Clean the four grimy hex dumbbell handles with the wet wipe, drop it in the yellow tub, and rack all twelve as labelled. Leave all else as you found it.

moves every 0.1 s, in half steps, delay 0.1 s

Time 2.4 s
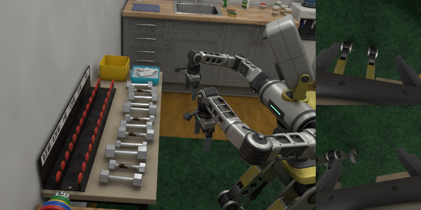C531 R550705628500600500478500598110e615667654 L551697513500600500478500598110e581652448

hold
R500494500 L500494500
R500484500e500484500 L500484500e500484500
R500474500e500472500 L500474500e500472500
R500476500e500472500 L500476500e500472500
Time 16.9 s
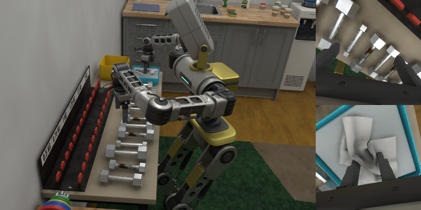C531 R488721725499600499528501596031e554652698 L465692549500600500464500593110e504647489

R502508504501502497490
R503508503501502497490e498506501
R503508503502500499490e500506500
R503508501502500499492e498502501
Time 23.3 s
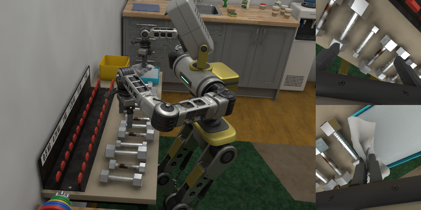C531 R484703702501600500529500596007e556646697 L471693538498600499461500592110e511648478

R474498392498500496500e454506515 L560512405497494503500
R474498392498502496500 L561510407499494503500
R474498392498502496500 L563510406499494503500
R476498391498500494500 L563510406496494502500e609504443
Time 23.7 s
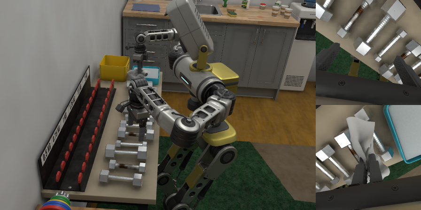C531 R479703680504600499530500595007e546646700 L484696519495600498457500590110e529651462

R478498392 L560510405496494502500
R478500392497502497500 L558510406497494503500
R482502390497502497500e392524496 L560512405499494503500
R484500390498502496500e385532490 L561510407497494503500
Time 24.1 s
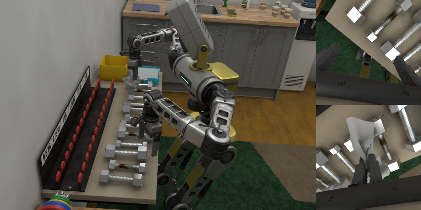C531 R474702657507600498530500595007e527647702 L497698499493600496453500588110e553653452

R485500391498502496500 L561510407496494502500
R487502391498502496500 L561510407496494502500
R490504389497502497500 L562512405499494503500
R492504388497502497500 L560512405499494503500
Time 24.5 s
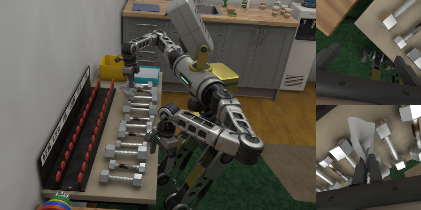C531 R471703633510599497531500595007e501654697 L510700479491599495450500586110e579655451

R495502389498500496500 L558510411497494503500
R495504389498500496500e397524415 L551508420497494503500
R498504388498502496500 L541506437
R500504387498502496500 L528504458498498501500
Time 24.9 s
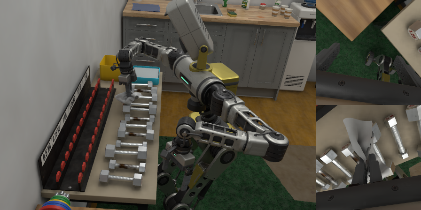C531 R469703610513599496532500595007e477661681 L522702460489599493446500584110e600655456

R503506388497500497500 L513502479
R504506390497500497500 L504502494
R505506389497500497500
R505506389498502496500
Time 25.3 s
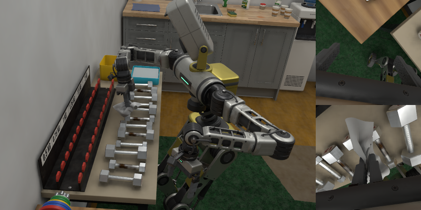C531 R470704586515599495532500595007e462665659 L526703454488599492445500584110e604655459

R507506388498502496500 L500500500
R507506388497500497500
R507508388497500497500
R507508388497502497500
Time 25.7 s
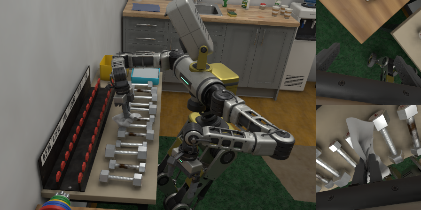C531 R471706562518598494533500594007e455667636 L526703454488599492445500584110e604655459

R507506388497502497500
R506506391498500496500
R506506396498500496500e520488403
R505506403497500497500
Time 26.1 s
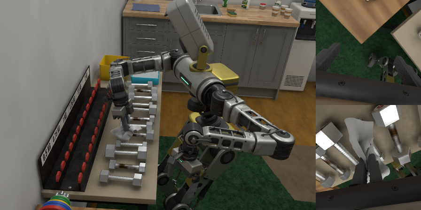C531 R472707539521598493534499594007e456667613 L526703454488599492445500584110e604655459

R504504422
R502504447497500499500
R499500472
hold
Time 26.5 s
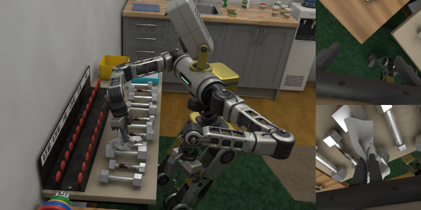C531 R473708522522597492534500594007e461665598 L526703454488599492445500584110e604654459

hold
hold
hold
hold
R496504486
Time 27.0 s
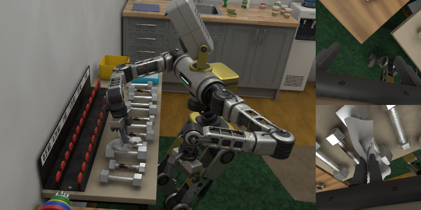C531 R473708521522597492534500594007e462665597 L526703454488599492445500584110e604654459

R491506469
R486510445
R480516432
R482536436
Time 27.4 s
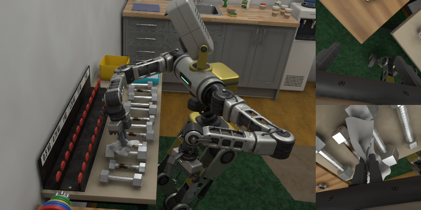C531 R471709515523597492534500594007e465665590 L526703454488599492445500584110e604654459

R486554452
R492558475
R496550491
R499538498
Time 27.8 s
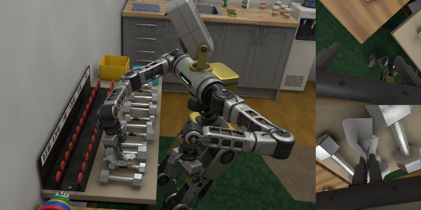C531 R469719504523597492534500594007e474667579 L526703454488599492445500584110e604654459

R500528500
R500516500
hold
hold
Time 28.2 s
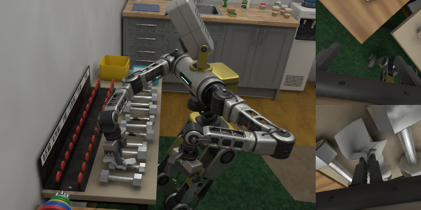C531 R469724504522597491534501594007e474669579 L526703454488599492445500584110e604654459

hold
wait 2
R528506499
R555504496
R574504495e497508503
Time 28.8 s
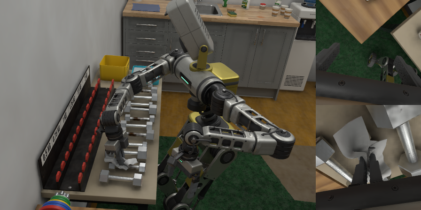C531 R472724504522597491534501594007e474670579 L526703454488599492445500584110e604654459

R568506495
R517504499
R459504506
R428504509
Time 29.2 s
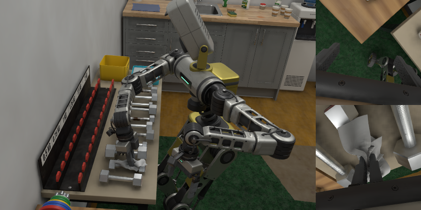C531 R480724503522597491534501594007e474671580 L526703454488599492445500584110e604655459

R431504507
R486504502
R540504498
R572506496
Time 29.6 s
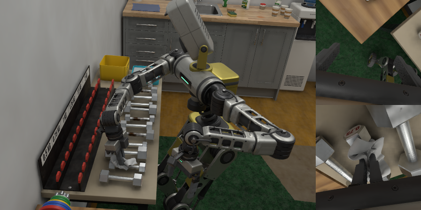C531 R472724504522597491534501594007e474670579 L526703454488599492445500584110e604655459

R568506495e501506502
R517504499
R458504504
R428504509
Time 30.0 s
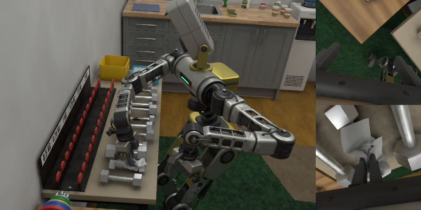C531 R480724503522597491534501594007e474670580 L526703454488599492445500584110e604654459

R431504507
R484504503
R540504498
R572506496
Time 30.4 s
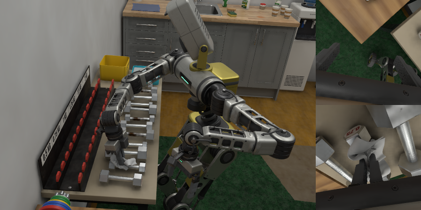C531 R472724504522597491534501594007e474669579 L526703454488599492445500584110e604654459

R569506495
R517504499
R458504504
R427504507
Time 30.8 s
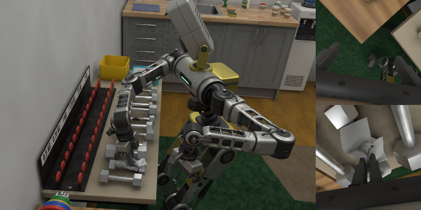C531 R480724503522597491534501594007e474671580 L526703454488599492445500584110e604654459

R428502509
R455492506
R484476503
R498454501e491470499
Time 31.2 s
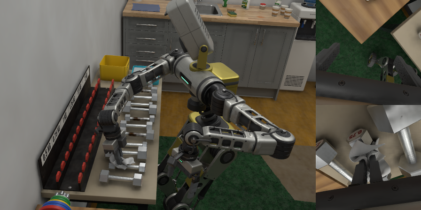C531 R468723504523597492534500594007e474669579 L526703454488599492445500584110e604654459

R504436500
R506428500
R508430499
R506446500
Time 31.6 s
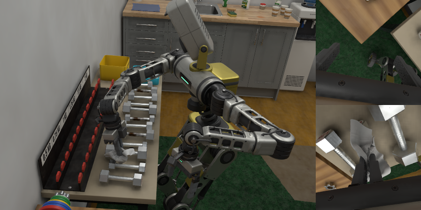C531 R469709504522597492534500594007e473663579 L526703454488599492445500584110e604655459

R504462500
R502480499
hold
hold
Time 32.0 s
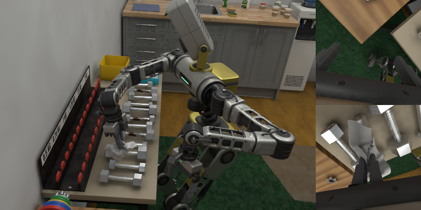C531 R470702504522597492534500594007e473658579 L526703454488599492445500584110e604655459

hold
hold
hold
B500500496
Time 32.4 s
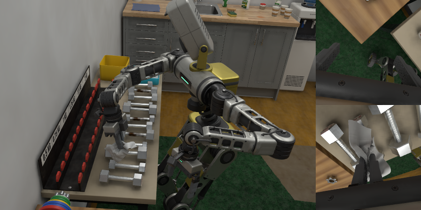C531 R470703504522597492534500594007e473658579 L526703454488599492445500584110e604655459

B500500484
B500500468
L496500502 B500500452
R499500503 B500500440
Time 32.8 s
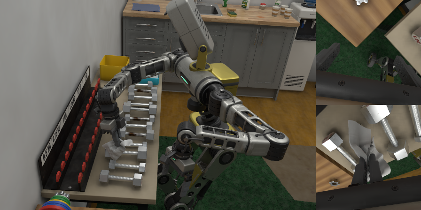C531 R465703510522597490540500592007e473658583 L518703457488599493451500587110e599655457

R499500503 B500500433
B500500430
L500500500 B500500432
B500500439
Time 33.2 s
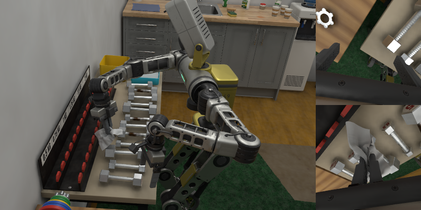C531 R453703531519597486557500582007e474659600 L494703468487599496469500595110e574655452

R500500500 B500500450
B500500464
B500500481
R501500497 L501500497
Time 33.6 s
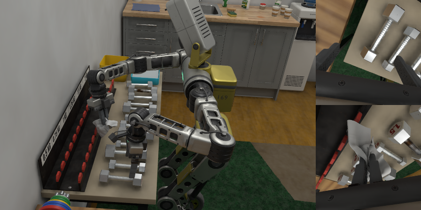C531 R447703546517597483568500574007e478659613 L479703478486599497482500598110e554655451

L503500497
R501500497
hold
hold
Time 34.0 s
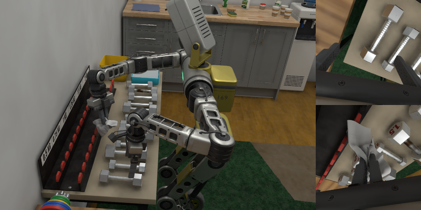C531 R447703545517597484568500573007e479658613 L479703477486599497482500598110e553655451

hold
hold
hold
hold
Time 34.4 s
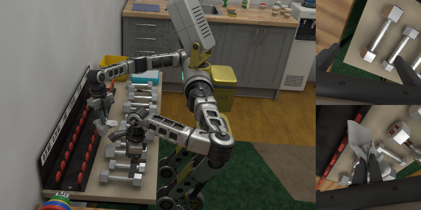C531 R447703545517597484568500573007e479658613 L479703478486599497482500598110e553655451

hold
R509502505501494502500
R519506509502486504500
R531510517503478507500
R540510522504472509500
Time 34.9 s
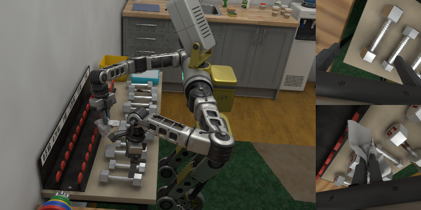C531 R450703547516598486563501578007e478659615 L479703478486599497482500598110e553655451

R547510524505466511500
R548512526505466511500
R548514526506466510500
R547514524506466510500
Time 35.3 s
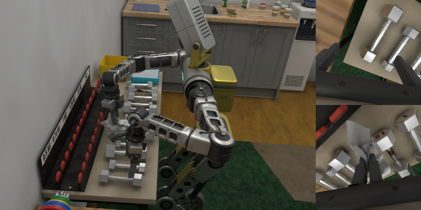C531 R460706552511599492542503591007e476662623 L479703478486599497482500598110e553655451

R549512523505464511500
R547514524505466511500
R544526523506466510500e499504522
R541542520506470508500e500512515
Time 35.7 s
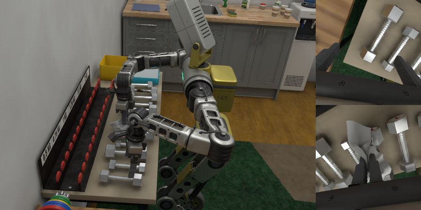C531 R470709557503600498518502598007e476663629 L479703478486599497482500598110e553655451

R527554513502480506500e501520508
R510558504
R501548502
R504534500
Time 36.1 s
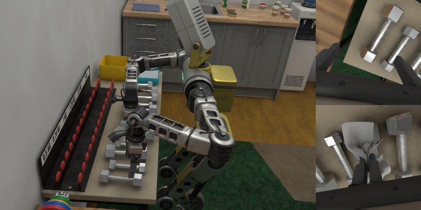C531 R474720559500600500506500600007e476667631 L479703478486599497482500598110e553655451

R527518497
R555506496
R573504498502500499500
R566504498
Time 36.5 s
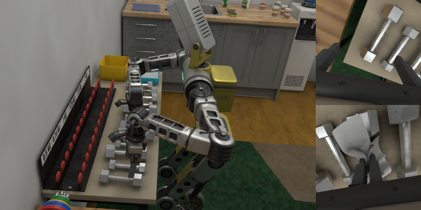C531 R482723558500600499506501600007e477670631 L479703478486599497482500598110e553655451

R516504502
R458504504
R427504507
R431504507
